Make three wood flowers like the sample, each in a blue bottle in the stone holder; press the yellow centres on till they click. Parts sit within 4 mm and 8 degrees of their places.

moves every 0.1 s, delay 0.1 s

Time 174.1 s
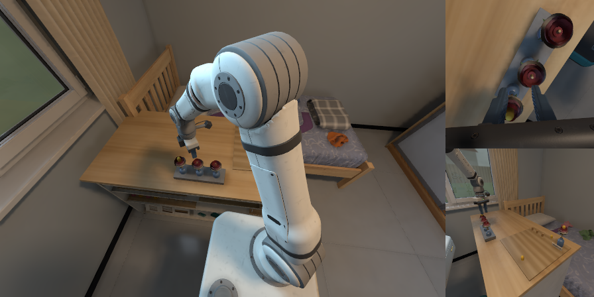C553 R473647351500600500542500409034e515527294

R554509504
R553511504
R553511504
R553512504
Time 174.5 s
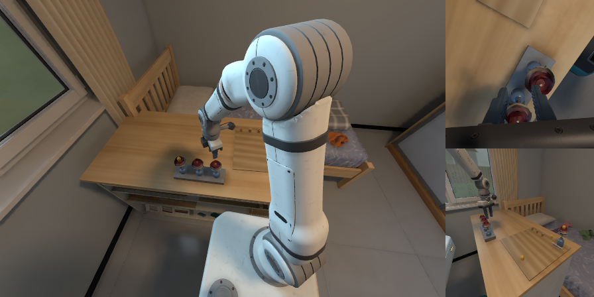C553 R495651352499600500542500409034e524525295

R553513504
R553513504
R553514504
R553515504
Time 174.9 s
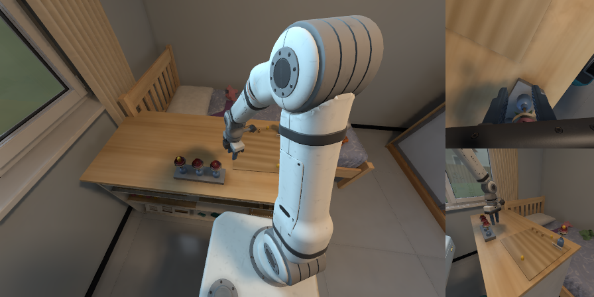C553 R518657353499600500542500409034e533525298

R553516504
R553515505
R552516504
R552517504
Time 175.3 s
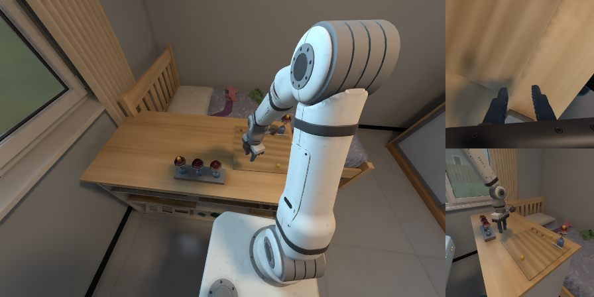C553 R540663355499600500542500409034e543528304

R552518504
R552518504
R552519504
R549520505
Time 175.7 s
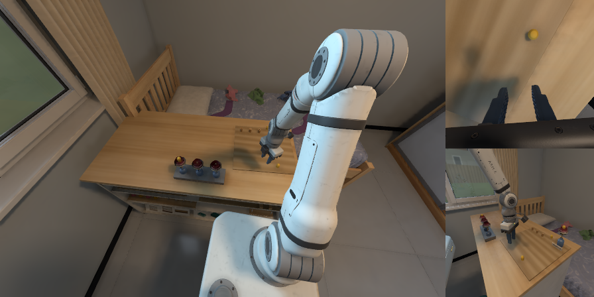C553 R560670355499600500542500409034e552532309

R541520504
R530518503
R516511502
hold
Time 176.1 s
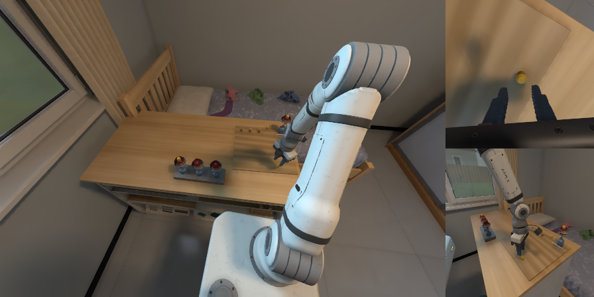C553 R578679356499600500541500409034e563539315

hold
hold
R500511500
R499521499500500500466
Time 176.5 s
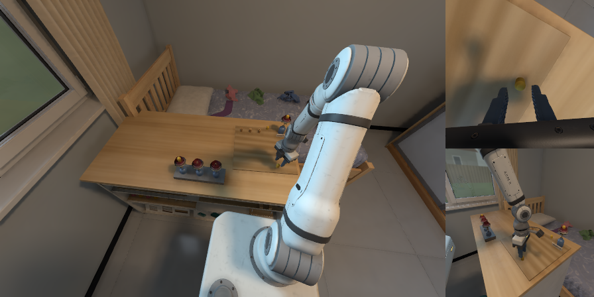C553 R578679357500600500542500409034e564540316

R499518499
R500508500
hold
hold
